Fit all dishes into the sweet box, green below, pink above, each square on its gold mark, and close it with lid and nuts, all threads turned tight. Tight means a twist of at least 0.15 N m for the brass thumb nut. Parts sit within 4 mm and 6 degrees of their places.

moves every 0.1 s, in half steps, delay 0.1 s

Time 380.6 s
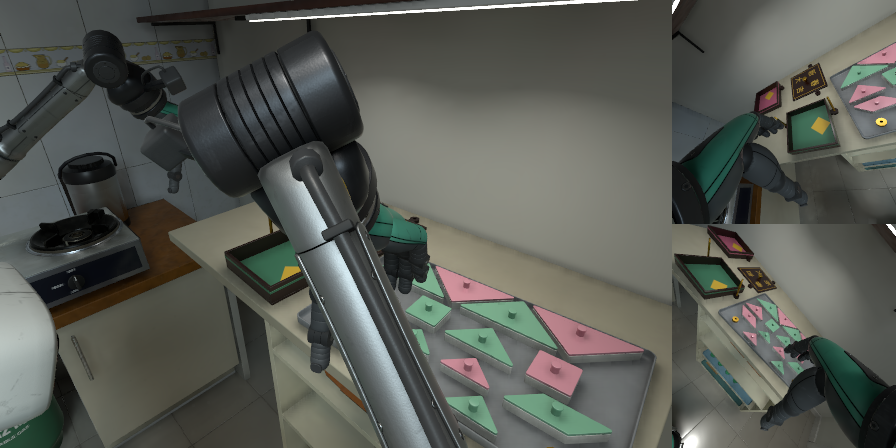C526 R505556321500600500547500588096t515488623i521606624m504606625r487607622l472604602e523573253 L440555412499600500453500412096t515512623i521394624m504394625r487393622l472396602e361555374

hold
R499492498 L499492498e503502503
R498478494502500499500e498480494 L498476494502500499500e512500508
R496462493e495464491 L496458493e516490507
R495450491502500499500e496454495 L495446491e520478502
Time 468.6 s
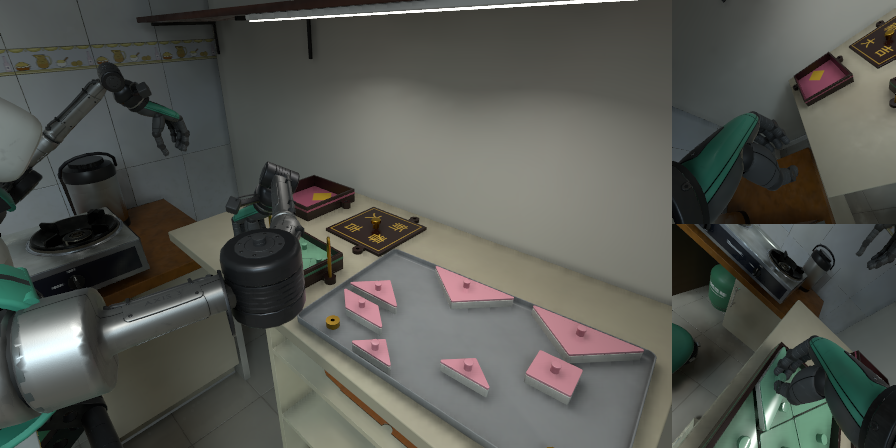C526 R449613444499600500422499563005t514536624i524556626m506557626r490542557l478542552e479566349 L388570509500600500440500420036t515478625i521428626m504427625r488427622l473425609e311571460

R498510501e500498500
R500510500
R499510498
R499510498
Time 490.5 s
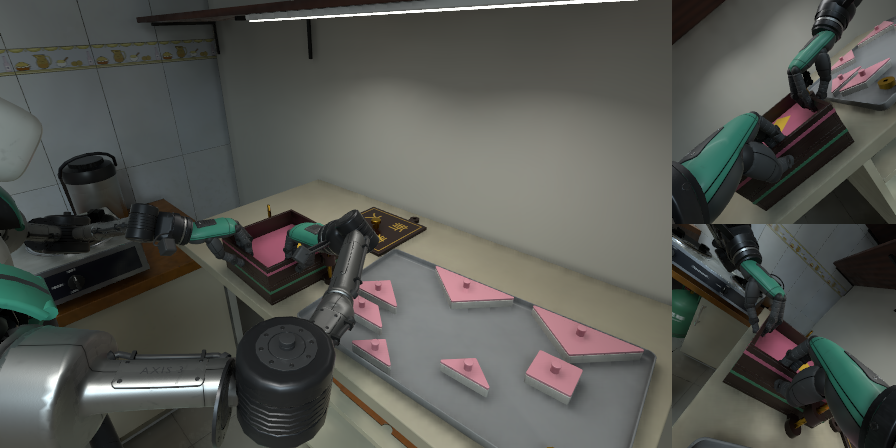C526 R477612429472592528439460569001t515537623i524554625m505554625r490543556l478542551e488576320 L446614436537591520422542453001t515462623i521444625m503448625r488449621l473444608e336605454

R499498498
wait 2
Rt502517493i497489495m500491495 L499500498500500500500t497484494i499511496m501506498r500503498
Rt499500500i500499500m500499500 Lt501500500i500501500m500501500r500501500
Rt500499500i500501500m500501500 Lt500501500i500499500m500499500r500499500l500499500
Rt500499500i500502500m500502500 Lt500501499i500499499m500499499r500499500l500498500
Rt500499499i500502499m500502499 Lt499502499i500498499m500498499r500498499l500497500
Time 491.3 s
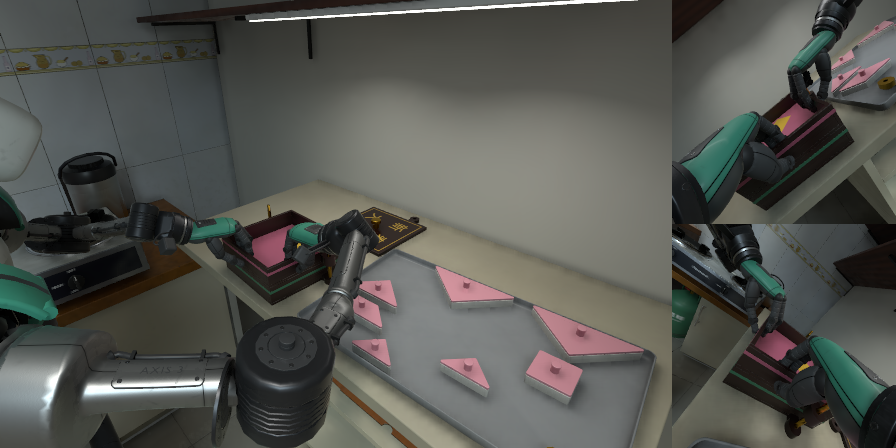C526 R477612429472592528439460569006t515535624i525555626m505555626r490543556l478542551e488577320 L446614436537591519422542453005t516464624i521442625m503446626r488448622l473444608e337605454

Rt500498500i500502500m500502500 L500500500t499502500i500498500m500497500r500497500l500497500
Rt500494500i500507500m500507500r500499504l501498502 Lt499506501i500494501m500490500r501491500l499493501
Rt500495501m501506500l500499503 Lm500492500r500491500l499493501
Rt500498501r500498507l501498505 Lt500503501i500498500m501495500r500493500
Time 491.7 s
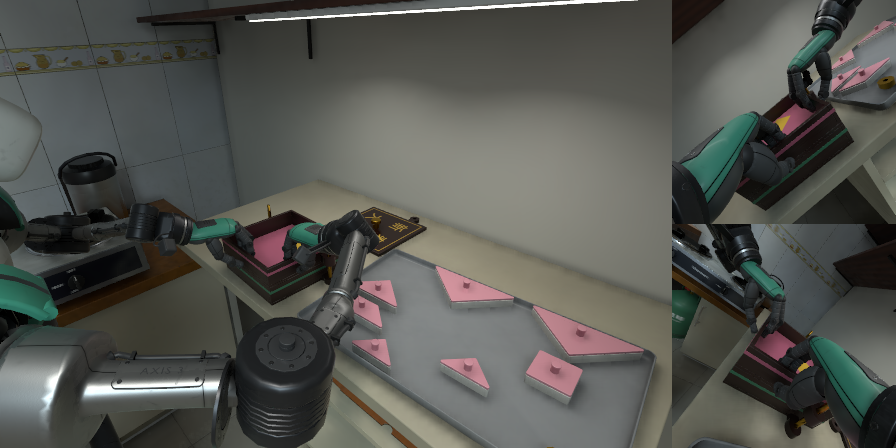C526 R477612429472592528439460569011t515532623i525559625m505559626r490543557l478541552e488577320 L446614436537591519422542453012t515467623i521439625m503442625r488444621l473440609e336605454

Ri499502500l500499504
R500490500r500501503l500500502 L500488500
R500472500r500500502l500500502e503482501 L500470500r500499500
R500442500r500500502e503470501 L499442498
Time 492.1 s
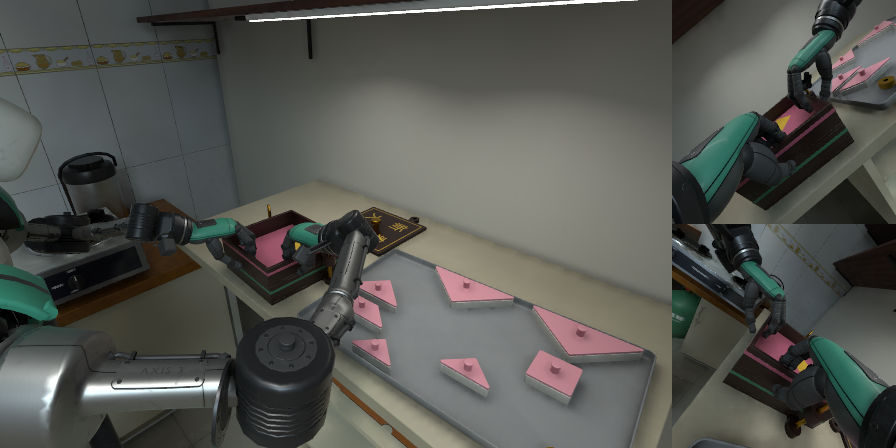C526 R477612429472592528439460569018t515530624i524563625m506563625r490541563l478540557e488576320 L446614436537591519422542453018t515470624i521437625m504437625r488437621l472435609e337605454

R500412500r500499502e503460501 L497412499
R499406498l500500501 L498406501
R499428498 L500428500
R500458500 L500458500
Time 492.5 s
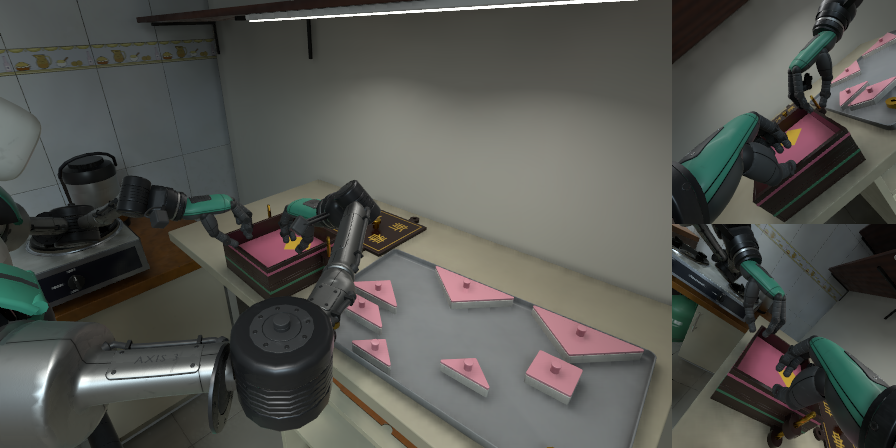C526 R477596429472592528439460569018t515530624i523564625m506563625r490541565l478540558e488569320 L446598436538591519422542453018t515470624i521437625m504437625r488436621l472435609e343600457

R501482502l501500501 L500482500
hold
hold
hold
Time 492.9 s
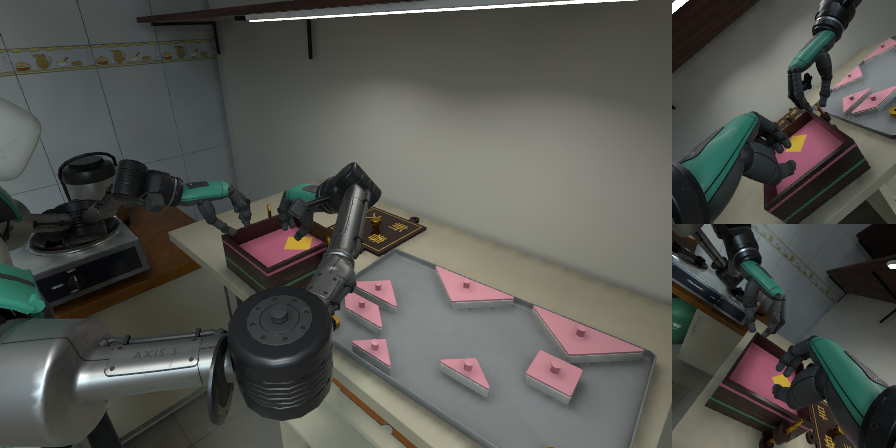C526 R477591429472592528439460569018t515530624i523564625m506563625r490541566l479540560e488567320 L446593436537591519422542453018t515470624i521437625m504437625r488436621l472435609e345599457

hold
hold
R500502500
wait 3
B502498500
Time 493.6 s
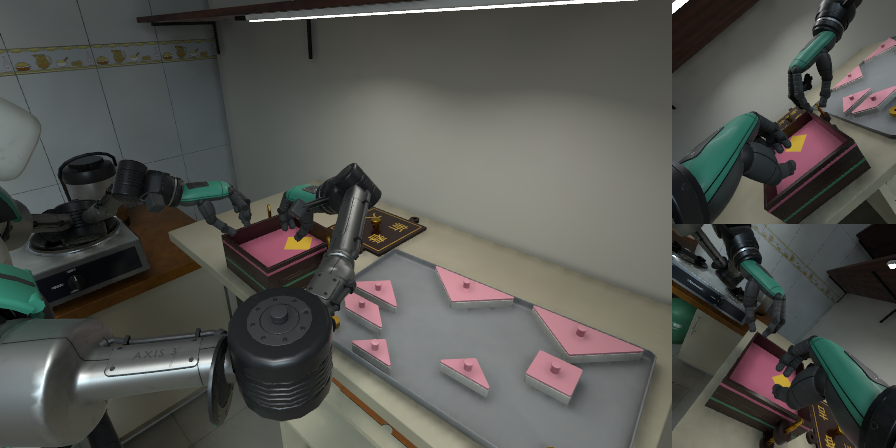C526 R477591429472592528439460569018t515530624i523564625m506563625r490541566l479540560e488568320 L446593436537591519422542453018t515470624i521437625m504437625r488436621l472435609e345599457

B507494500
B514487500
B522481500
B528475499
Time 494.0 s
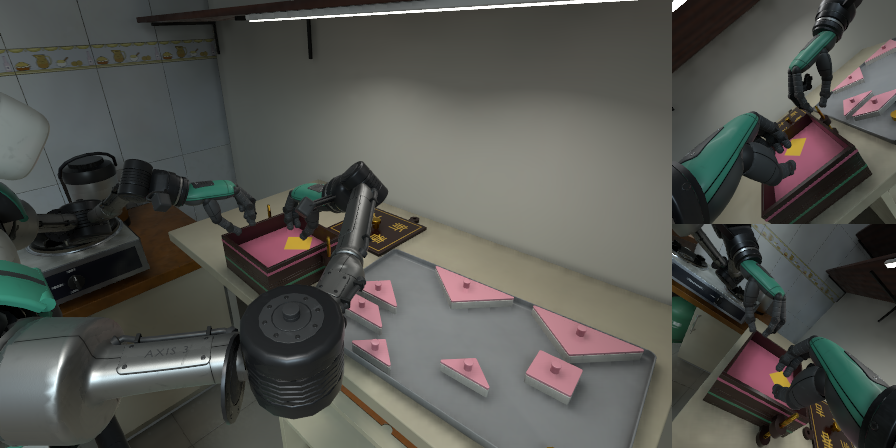C526 R481591429472592528439460569018t515530624i523564625m506563625r490541566l479540560e492568320 L451592436538591519423542453018t515470624i521437625m504437625r488436621l472435609e349599458

B532472499
B534470500
B534470500
B532471499
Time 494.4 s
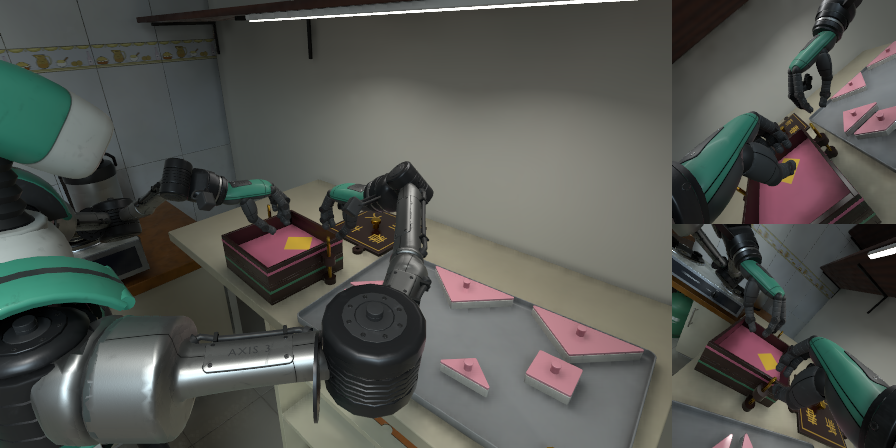C526 R503591430472592528439460569018t515530624i523564625m506563625r490541566l479540560e514568321 L472593437537591519422542453018t515470624i521437625m504437625r488436621l472435609e371599458

B529474499
B524479500
B517485500
B509492500
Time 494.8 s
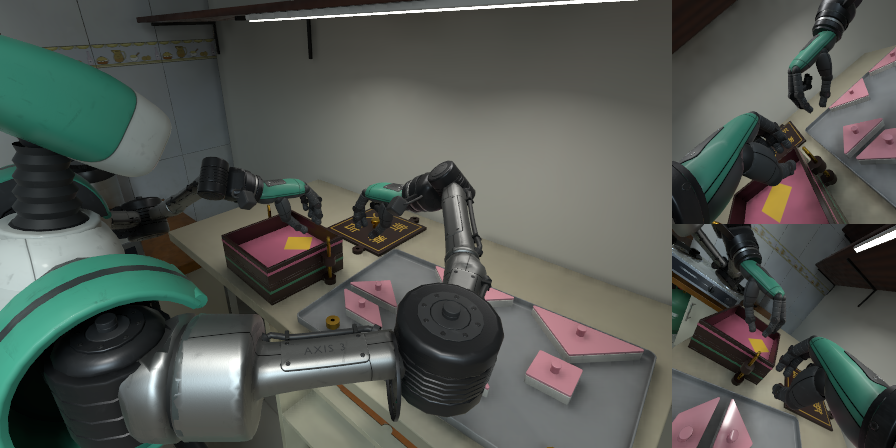C526 R516592430472592528440460569018t515530624i523564625m506563625r490541566l479540560e526568321 L486593437537591519422542453018t515470624i521437625m504437625r488436621l472435609e383599459

hold
hold
hold
hold
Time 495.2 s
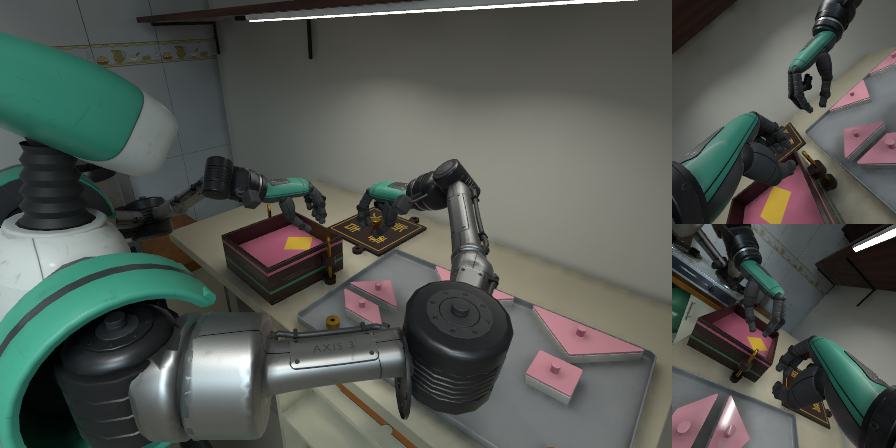C526 R517591430472592528439460569018t515530624i523564625m506563625r490541566l479540560e529568322 L486592437538591519422542453018t515470624i521437625m504437625r488436621l472435609e386599459

R504500500500502500500 L501500502
R510490494499508498500 L490492510499498503500
R522482487498520497500t500497500i500502500m500503500 L477482525498496504500
R545482474495540496500i500503500 L459466549497492506500
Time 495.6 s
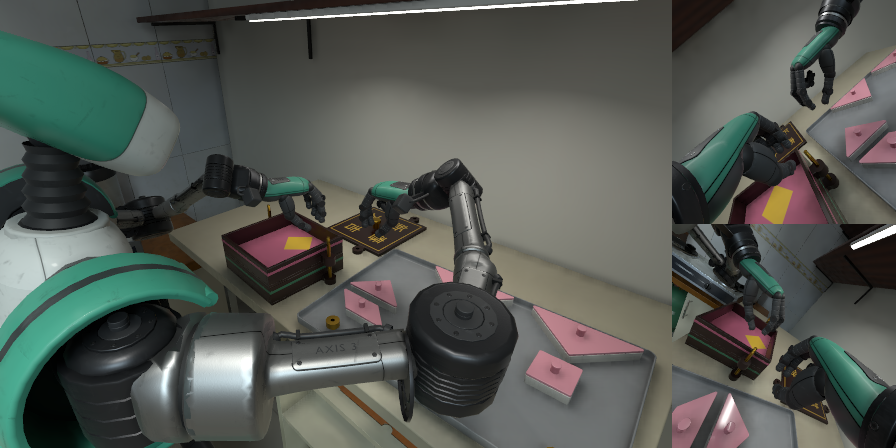C526 R520590429475592529444461573019t515530624i523564625m506564625r490541566l479540560e529566319 L485591440536591519422541452018t515470624i521437625m504437625r488436621l472435609e384597460

R567488464493556495500m500503500 L442456571494488510500
R587494454490572494500e496466414 L425448590492486514500
R596498451488582495500e490458415 L414446603490484515500
R601504451486586496500 L409444610488482516500
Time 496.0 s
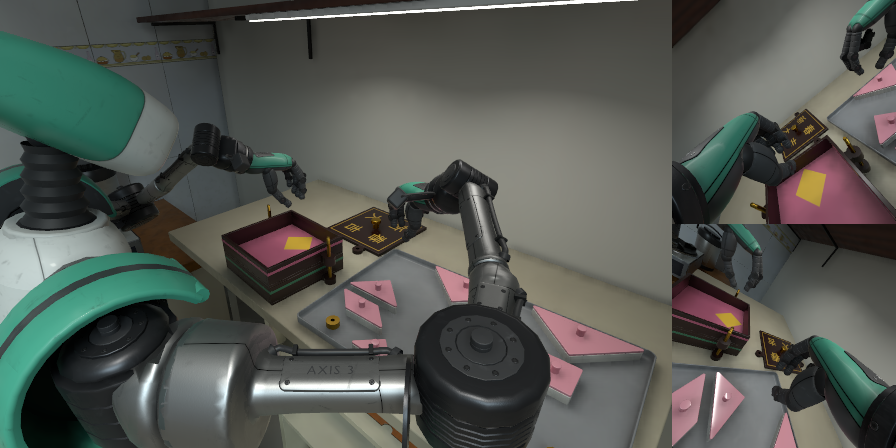C526 R535589421490595531478468592024t514527624i523567625m506566625r490541566l479540560e529562306 L472583455527595518424532444018t515470624i521437625m504437625r488436621l472435609e376592462

R603514450486586499500 L407446611488482516500
R606524452487588501500 L410446612488482516500
R606534452485588502500 L412450611488482516500e458458499
R606540452486588504500 L411462609487482514500
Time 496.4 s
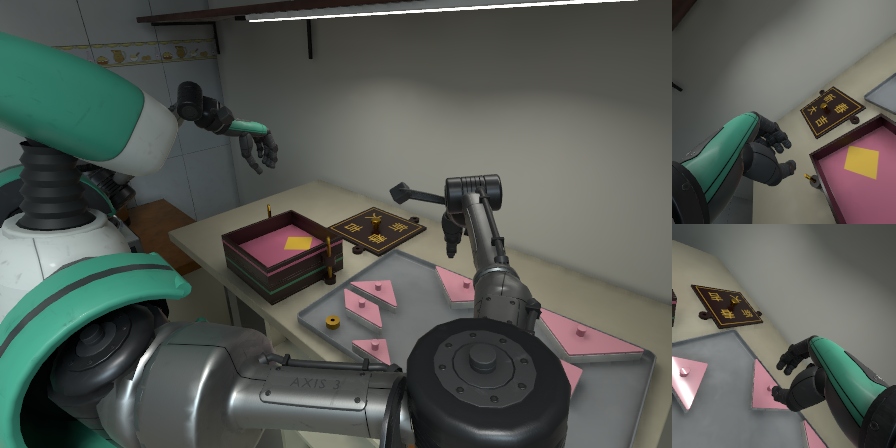C526 R557592410506597522537477590024t514527624i523567625m506566625r490541566l479540560e526556295 L453572479514598512429519432018t515470624i521437625m504437625r488436621l472435609e363583463

R609542453487588505500 L409474610487482514500
R609544453488588507500e506490538 L413490606489484513500
R611544452487588510500 L423498598490484510500
R613542451490588510500 L440512576492486509500
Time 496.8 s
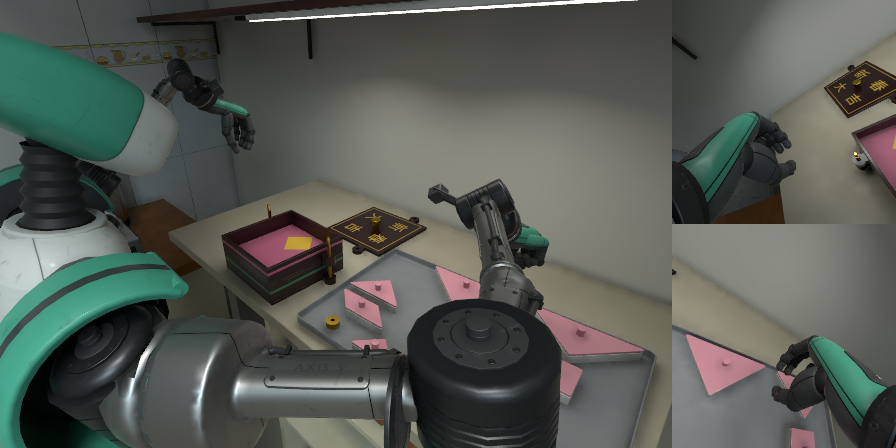C526 R579601399510599509584487552024t514527624i523567625m506566625r490541566l479540560e527555299 L435567501504600504436506423018t515470624i521437625m504437625r488436621l472435609e357576462

R610544450493588511500 L458518552495490507500
R600542453494580510500 L478516526498496504500
R585536460496570509500 L490506510
R559524470497550506500
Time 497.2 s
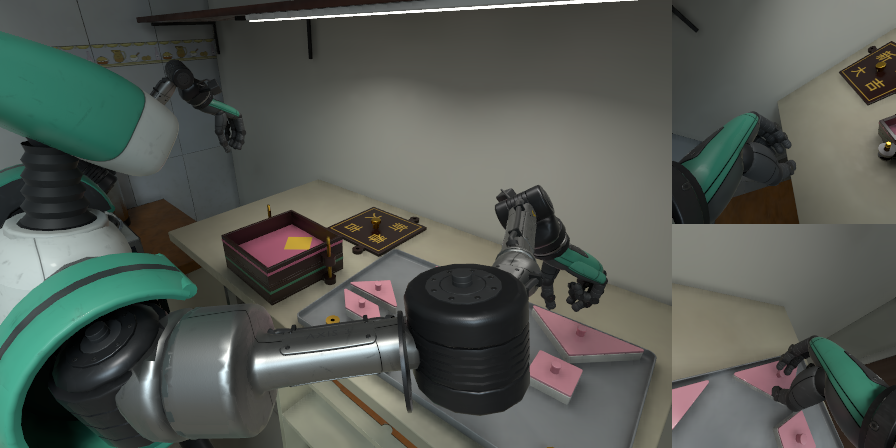C526 R603611387502600501600498491024t514527624i523567625m506566625r490541566l479540560e528557318 L427570511500600500440500420018t515470624i521437625m504437625r488436621l472435609e354575462

R536516482499532505500
R516508491
hold
R500500500
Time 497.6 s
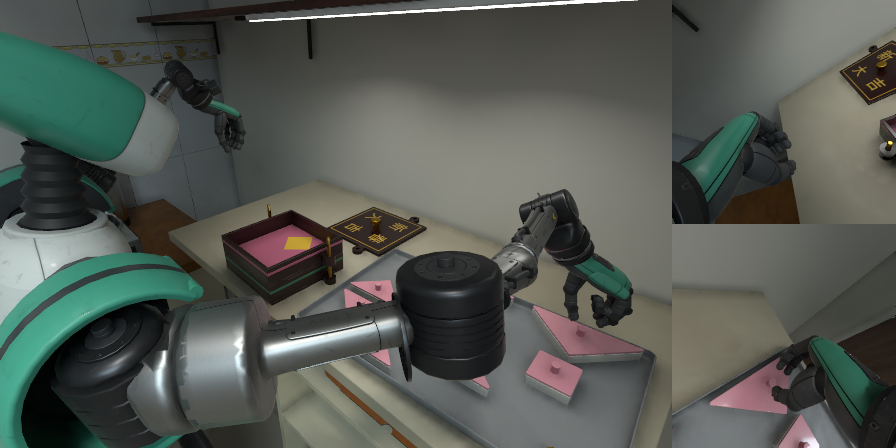C526 R607613385500600500597500477024t514527624i523567625m506566625r490541566l479540560e528559324 L427570511500600500441500420018t515470624i521437625m504437625r488436621l472435609e354575462

hold
hold
hold
R497506499e500496500
R496512500499502498500e498496501
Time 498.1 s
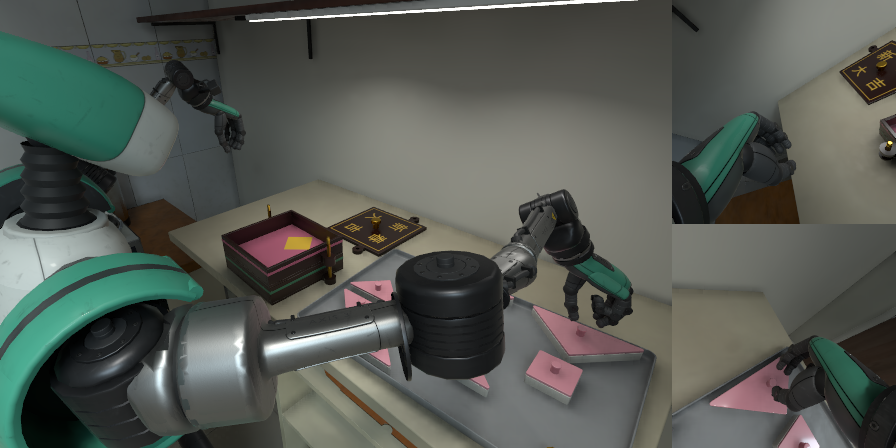C526 R607613385500600500597500477024t514527624i523567625m506566625r490541566l479540560e528559324 L427570511500600500440500420018t515470624i521437625m504437625r488436621l472435609e354575462

R497522502
R497530502500500500500t501504500i500498500m500497500
R497530499t501506500i500496500m500495500
R500518500t500506500i500496500m500495500
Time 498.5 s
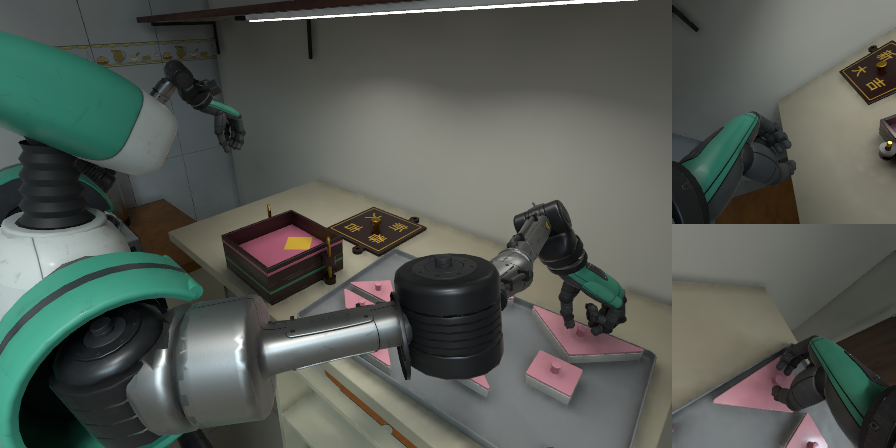C526 R607618385500600500597500476021t515529625i523566625m506565625r490541566l479540560e528560325 L427570511500600500440500420018t515470624i521437625m504437625r488436621l472435609e354575462

Rt500505500i500496500m500495500 L500498500
R500502500t500505500i500496500m500495500
Rt500505500i500496500m500495500
Rt500500499i500495500m500495500
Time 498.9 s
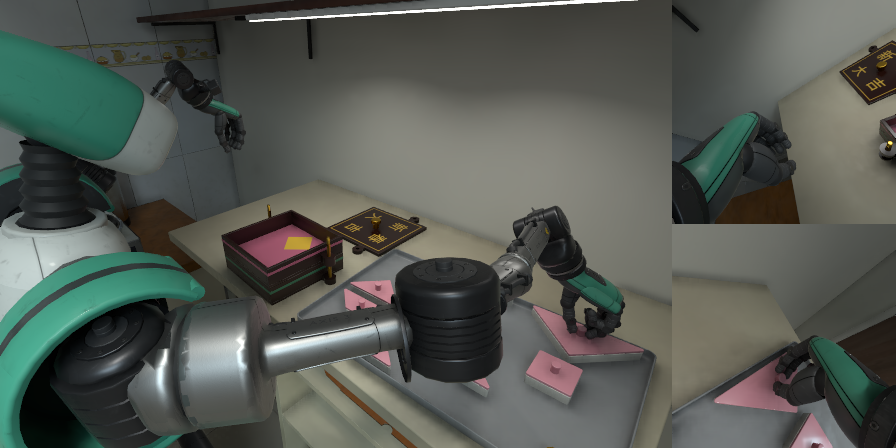C526 R607620385500600500597500476010t515535625i524560625m506559626r490541566l479540560e528561325 L427570511500600500440500420018t515470624i521437625m504437625r488436621l472435609e354575462

Rt500499499i500495500m500499499
Ri500495500
Rt500502500i500499500m500498499
Rt500507498i499499499m500496499r500500499l500500499
Rr500500497l500500497
